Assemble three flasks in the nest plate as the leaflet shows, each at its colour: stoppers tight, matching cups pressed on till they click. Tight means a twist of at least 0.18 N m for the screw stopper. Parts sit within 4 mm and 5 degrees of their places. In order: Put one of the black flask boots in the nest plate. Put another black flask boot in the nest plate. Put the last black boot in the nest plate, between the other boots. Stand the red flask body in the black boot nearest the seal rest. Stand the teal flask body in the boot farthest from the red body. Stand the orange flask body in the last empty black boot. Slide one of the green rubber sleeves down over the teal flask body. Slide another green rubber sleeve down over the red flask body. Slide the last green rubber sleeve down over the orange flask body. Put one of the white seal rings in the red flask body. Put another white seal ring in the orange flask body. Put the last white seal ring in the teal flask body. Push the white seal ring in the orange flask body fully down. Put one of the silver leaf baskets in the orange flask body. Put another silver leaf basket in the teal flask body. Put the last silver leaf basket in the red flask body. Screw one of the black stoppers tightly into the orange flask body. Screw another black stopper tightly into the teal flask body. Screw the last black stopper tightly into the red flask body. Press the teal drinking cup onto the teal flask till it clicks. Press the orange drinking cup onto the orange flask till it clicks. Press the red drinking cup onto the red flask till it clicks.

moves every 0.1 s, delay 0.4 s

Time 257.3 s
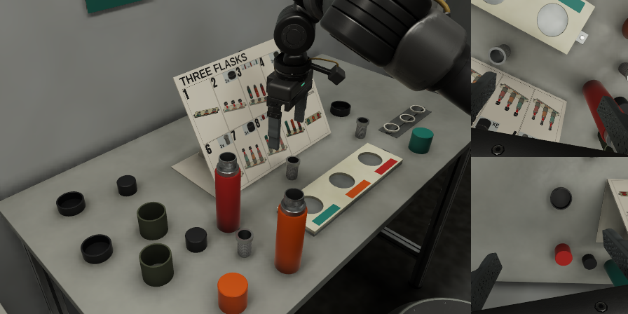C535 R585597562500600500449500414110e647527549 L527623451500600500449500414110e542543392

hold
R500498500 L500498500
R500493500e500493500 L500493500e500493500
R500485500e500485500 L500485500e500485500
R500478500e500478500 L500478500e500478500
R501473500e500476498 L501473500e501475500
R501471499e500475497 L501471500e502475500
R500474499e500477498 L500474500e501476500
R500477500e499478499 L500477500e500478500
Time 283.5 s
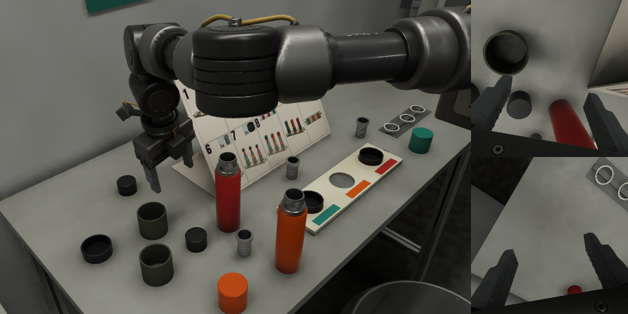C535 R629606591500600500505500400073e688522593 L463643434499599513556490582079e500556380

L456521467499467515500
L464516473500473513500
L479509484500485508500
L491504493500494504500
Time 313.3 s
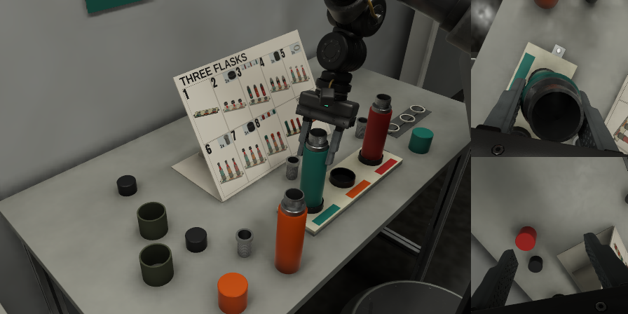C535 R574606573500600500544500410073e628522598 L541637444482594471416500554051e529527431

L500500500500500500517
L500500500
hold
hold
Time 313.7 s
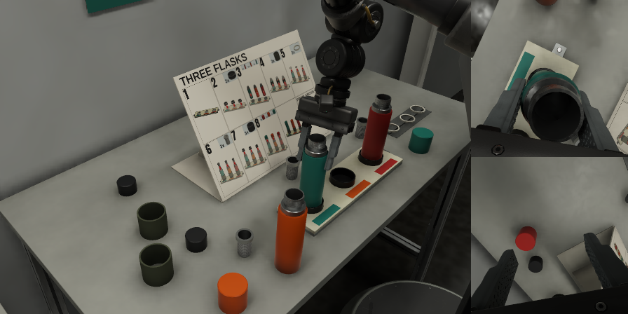C535 R574606573500600500544500410073e628522598 L541638444482594471416500554051e528529431

hold
hold
L500484500500500500506
L500468499e508469489
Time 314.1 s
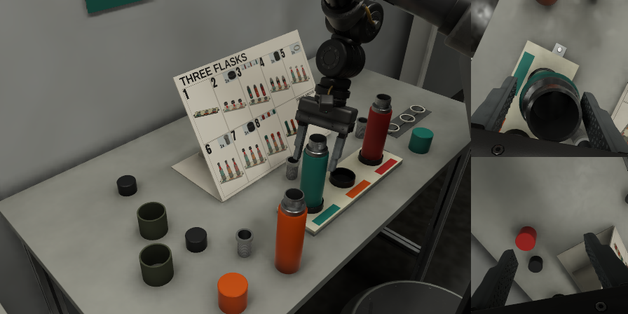C535 R574606573500600500544500410073e628522598 L541638444482594471416500554068e528529431

L498453495501500499500e510456477
L496451488502500498500
L490463473506501496500
L484481458509502494500
L480495449510502493500
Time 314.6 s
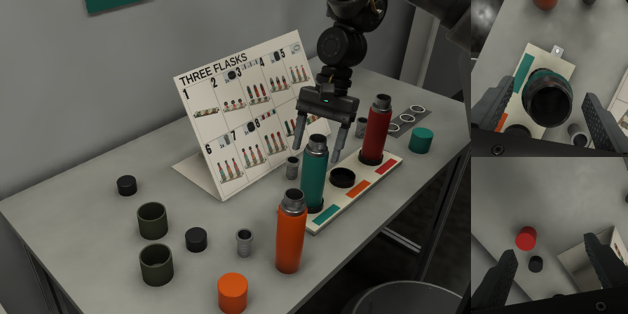C535 R574606573500600500544500410073e628522598 L541627444482594471416500554074e531519427

L479502447511502492500e492508404
L480503448511502492500e498519398
L482502450511502493500e505530397
L484502456509501494500e511531414
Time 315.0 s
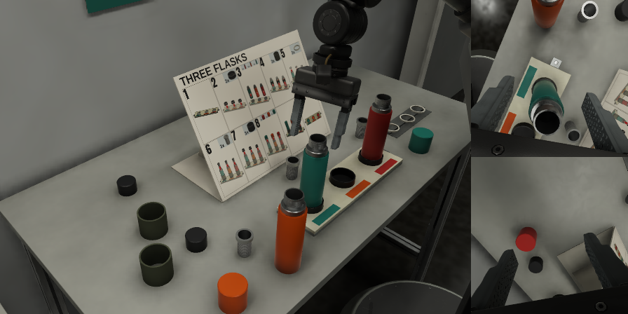C535 R574606573500600500544500410073e628522598 L536617430488598482417500556074e527511398

L487503464507501496500
L492501480504500498500
L497500493501500499500
hold
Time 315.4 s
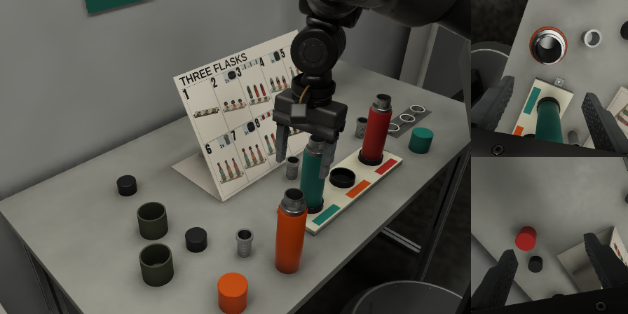C535 R574606572499600500544500410073e628522598 L528618410498600497419500558074e528521359

hold
hold
L500511500
L500522501500500501500
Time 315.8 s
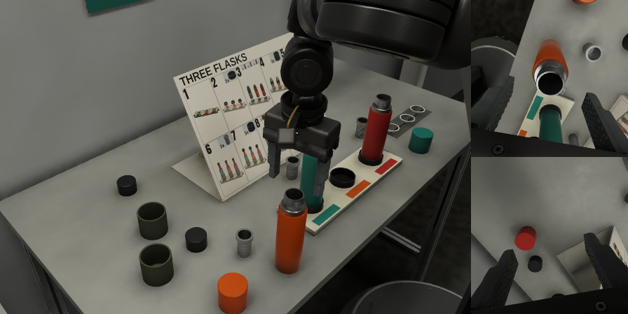C535 R574606573500600500544500410073e628522598 L526619405500600500419500558074e531524349

L500531501e487527504
L499534501e487532502
L500535500
L500533499
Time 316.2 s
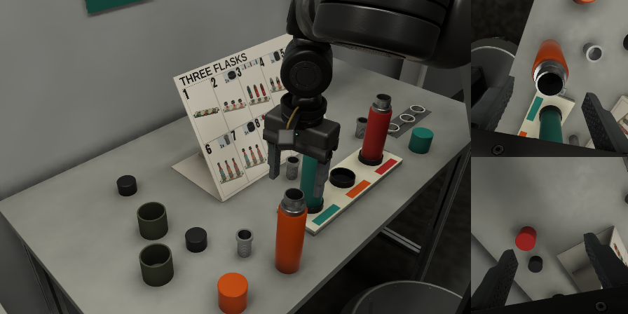C535 R574605572499600500544500410073e628522598 L526623405500600500419500558074e529526351

L501527500
L500520500
L500510500
hold
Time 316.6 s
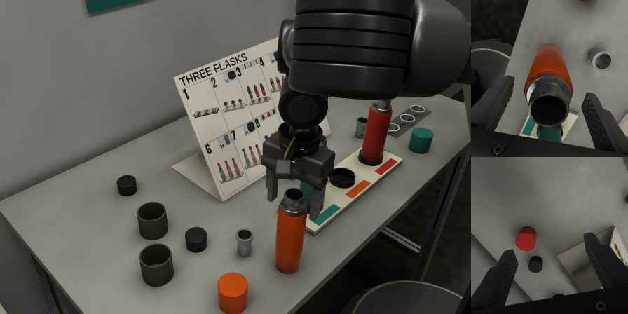C535 R574606572500600500544500410073e628522598 L526636405500600500419500558074e525538352

hold
L500500500500500500470
L500500500
hold
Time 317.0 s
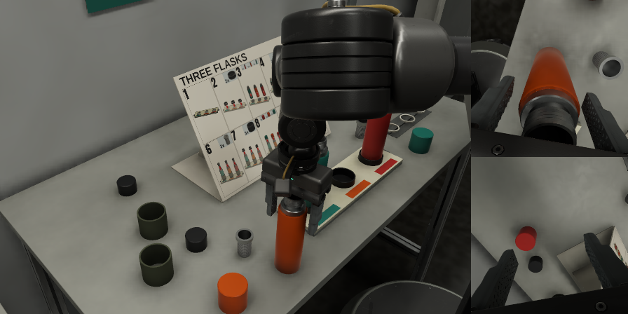C535 R574606573500600500544500410073e628522598 L526642405500600500419500558074e523542353

hold
hold
hold
hold
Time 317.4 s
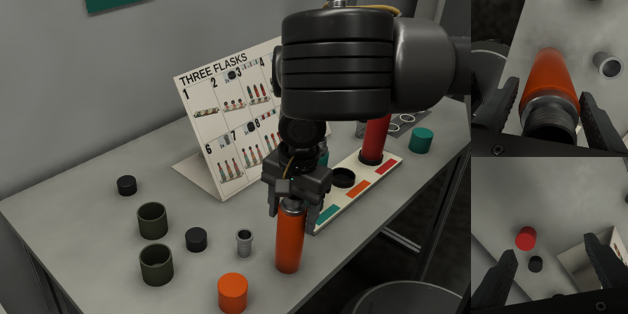C535 R574606573500600500544500410073e628522598 L526642405500600500419500558052e523542353

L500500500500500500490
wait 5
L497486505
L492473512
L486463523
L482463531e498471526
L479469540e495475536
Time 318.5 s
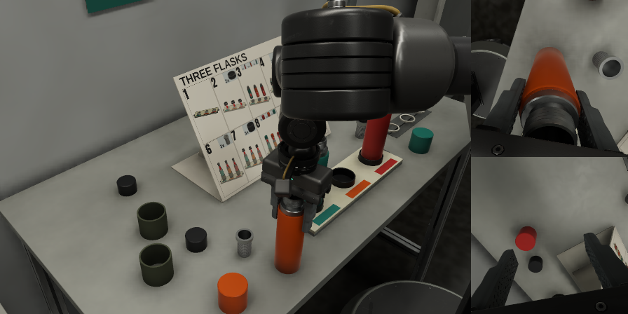C535 R574606572500600500544500410073e628522598 L525639406500600500419500558052e523541353

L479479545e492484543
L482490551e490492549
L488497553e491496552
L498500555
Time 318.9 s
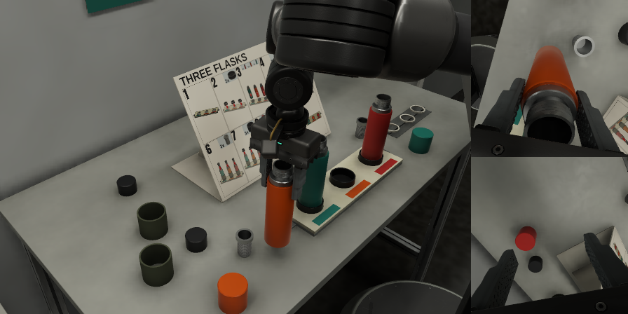C535 R574606572500600500544500410073e628522598 L519627417500600500419500558053e523531363

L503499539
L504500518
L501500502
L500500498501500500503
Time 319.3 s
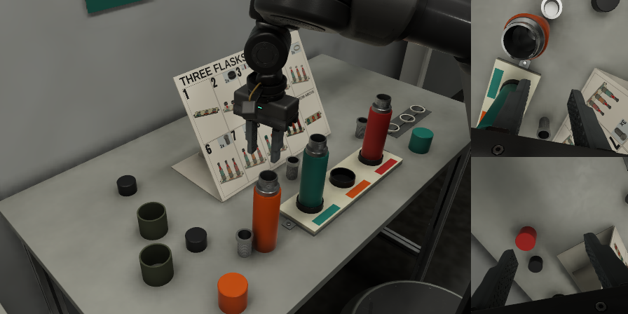C535 R574606573500600500544500410073e628522598 L514624438500600499419500558042e519528383

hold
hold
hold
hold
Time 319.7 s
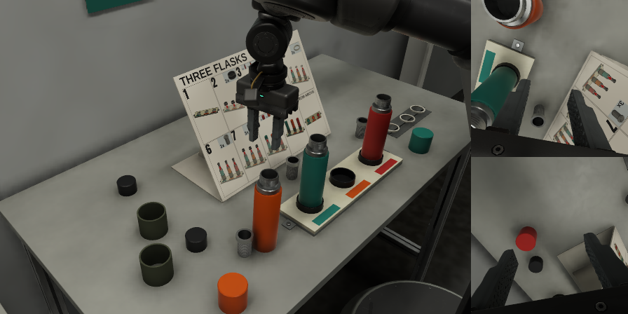C535 R574605572500600500544500410073e628522598 L515624442500600500419500558045e519529387

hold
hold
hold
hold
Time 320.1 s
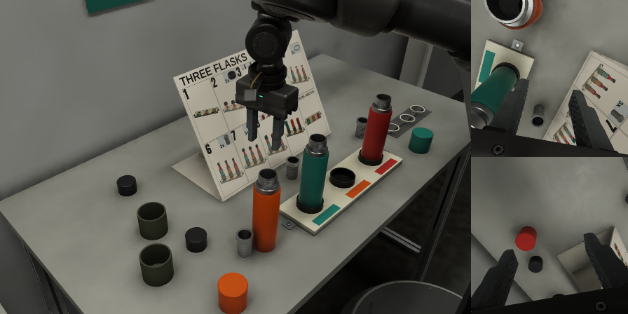C535 R574606573500600500544500410073e628522598 L515624443500600500419500558045e519529387

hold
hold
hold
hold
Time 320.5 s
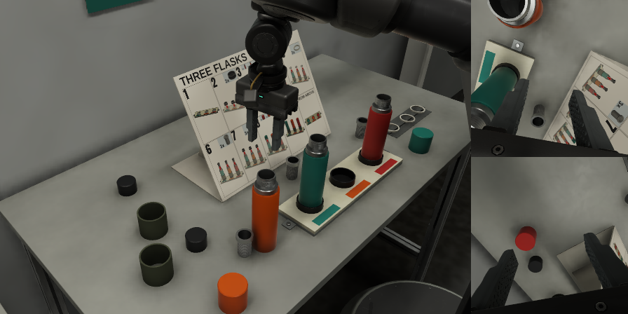C535 R574606573500600500544500410073e628522598 L515624443500600500419500558045e519529387

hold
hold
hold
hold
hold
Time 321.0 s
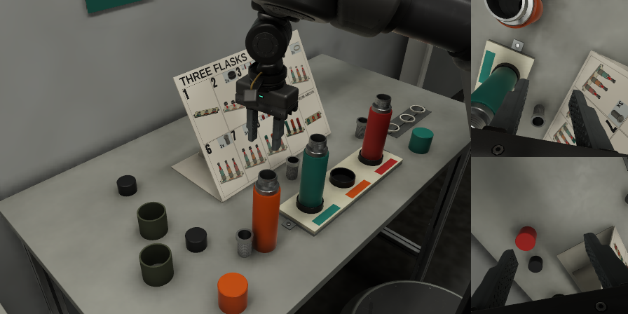C535 R574606572500600500544500410073e628522598 L515624443500600500419500558045e519529387

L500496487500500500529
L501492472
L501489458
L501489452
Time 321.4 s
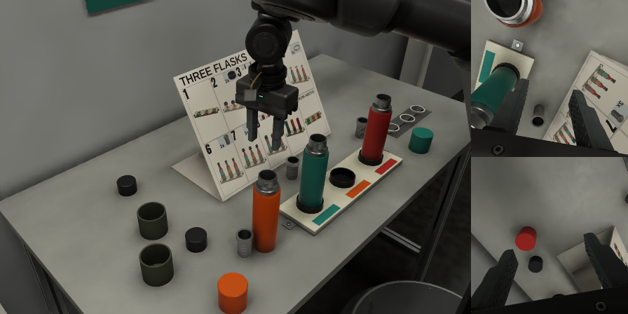C535 R574606573500600500544500410073e628522598 L515624443500600500419500558045e519529387

L501491455
L501494464e511496466
L500497480
hold
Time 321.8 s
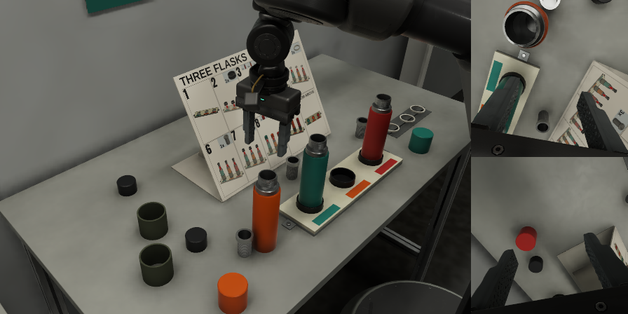C535 R574606573500600500544500410073e628522598 L515621431500600500419500558074e521527372

hold
hold
hold
L501511499
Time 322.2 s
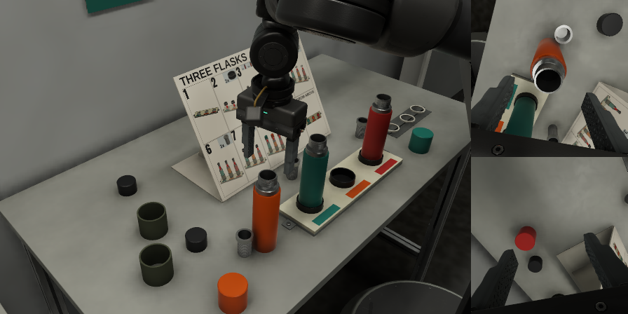C535 R574606572500600500544500410073e628522598 L515619419500600500419500558074e524526363

L501522500
L501532500
L499534501
L500535500
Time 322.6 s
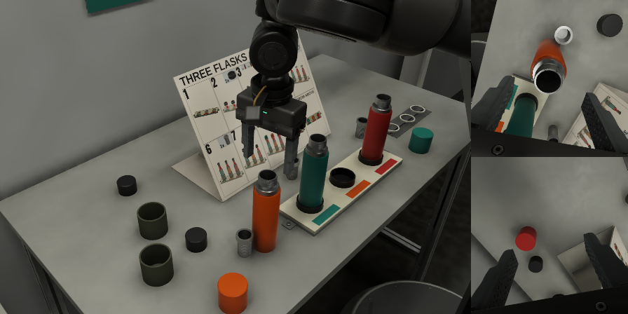C535 R574606573500600500544500410073e628522598 L515619419500600500419500558074e524527363

L500533500e493520506
L501528499
L500520500500499500500
L500510500
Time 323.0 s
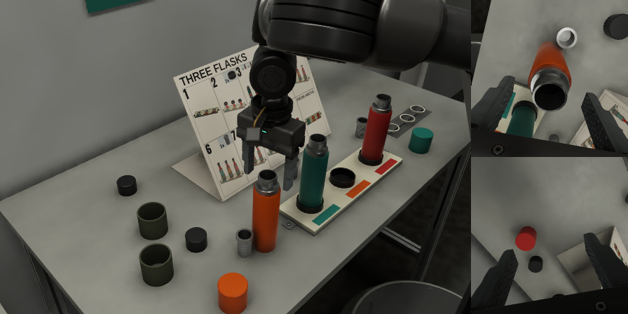C535 R574606573500600500544500410073e628522598 L515633419500600500419500558074e520536365

L500503500500500500500
hold
L501500500500500500470
hold
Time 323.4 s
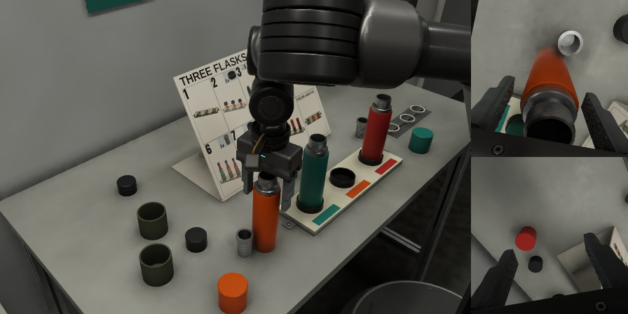C535 R574606573500600500544500410073e628522598 L515642419500600500418500558074e519541367

L500500500
hold
hold
hold
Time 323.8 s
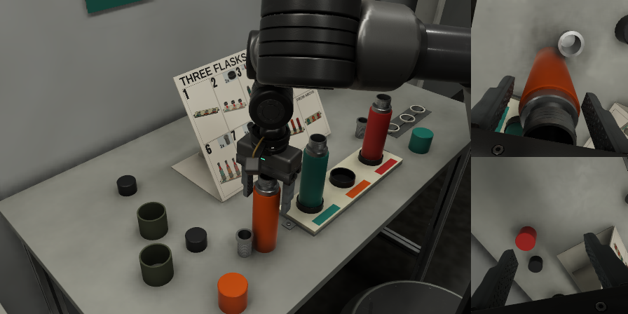C535 R574606573500600500544500410073e628522598 L515642419500600500418500558060e519541367

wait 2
L500485500
L500469502
L500456510
L501454520
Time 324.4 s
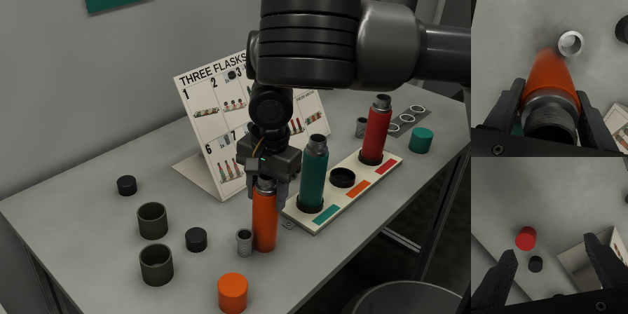C535 R574606573500600500544500410073e628522598 L515642419500600500418500558052e519541367

L502464536e501473531
L504479548e497482545
L509489554e496489551
L515491554e498492551
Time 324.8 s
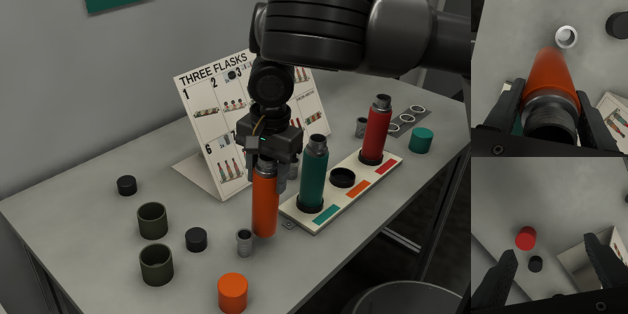C535 R574605572500600500544500410073e628522598 L515625424500600500418500558052e521532368

L524491551
L531492547
L538495541
L542500536
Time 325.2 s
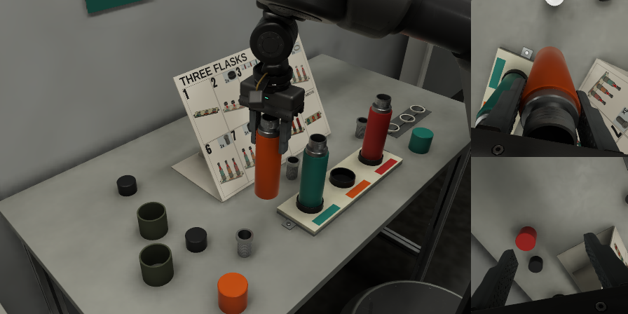C535 R574606573500600500544500410073e628522598 L519621442500600499418501558052e520526387

L545510530e505504541
L545518524e505510541
L538522516e503514533
L529520510e502515525
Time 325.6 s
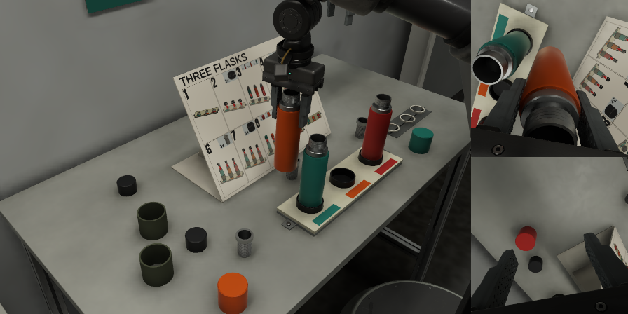C535 R574606573500600500544500410073e628522598 L533619459500600499418500558052e521525405

L516513504e501510514
hold
hold
hold
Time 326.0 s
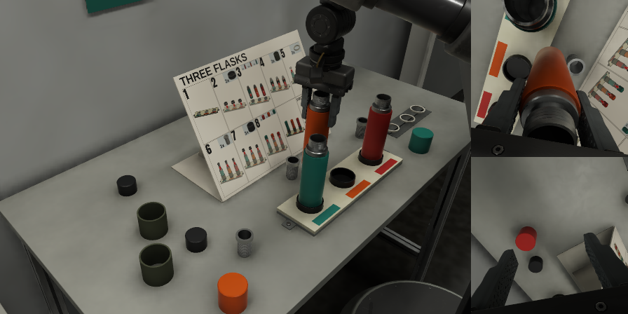C535 R574606573500600500544500410073e628522598 L548627467500600500418500558052e523530419

hold
L513500500
L526502500
L532503500
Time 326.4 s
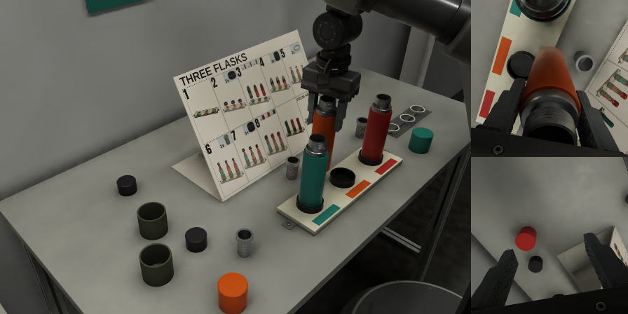C535 R574606572500600500544500410073e628522598 L550628467500600500418500558052e523531420

L528503500
L520504499
L514505499
L509505499
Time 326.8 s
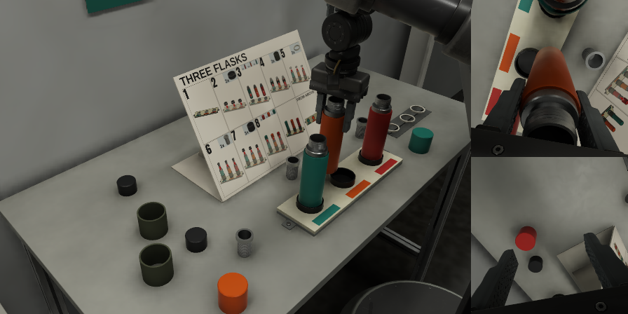C535 R574606573500600500544500410073e628522598 L557629467500600500418500558052e524532425

L506505500
L503506500
L501507500
L500509499
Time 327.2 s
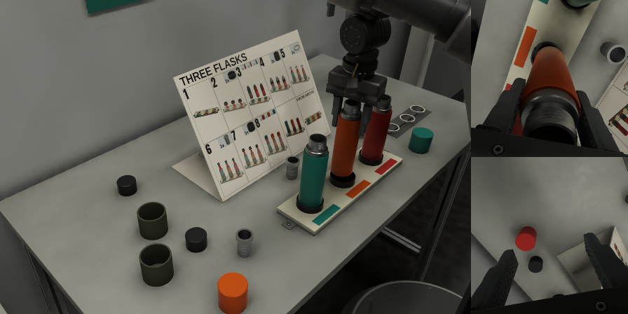C535 R574606573500600500544500410073e628522598 L564631467500600500418500558052e526533429

L500511499
L500513500
L500512500e500508504
L500507500
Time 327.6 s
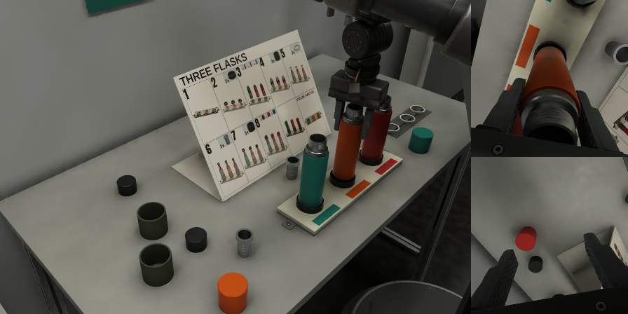C535 R574606573500600500544500410073e628522598 L565634467500600500418500558052e525536431

hold
hold
hold
L500500500500500500516
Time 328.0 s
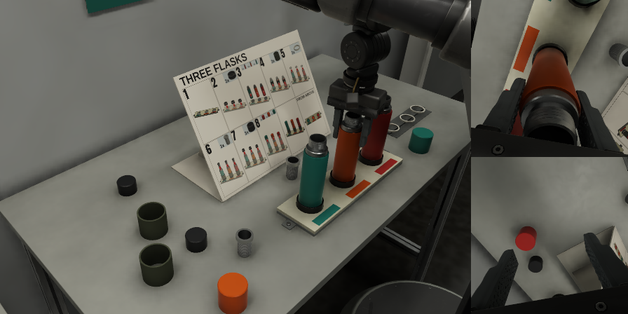C535 R574606573500600500544500410073e628522598 L564639467500600500418500558052e525540432

hold
hold
hold
hold
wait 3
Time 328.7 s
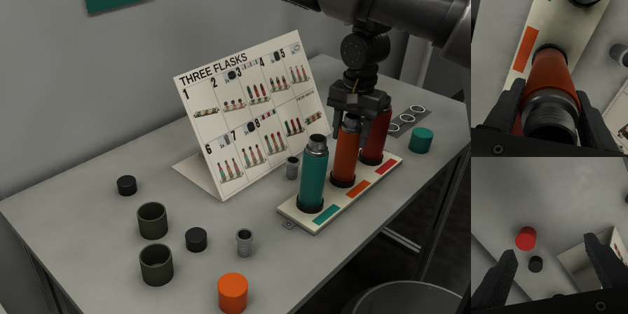C535 R574606573500600500544500410073e628522598 L565639467500600500418500558052e525540432

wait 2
L500483499500500500510
L499466499
L494451498501502501500
L487450495501505503500
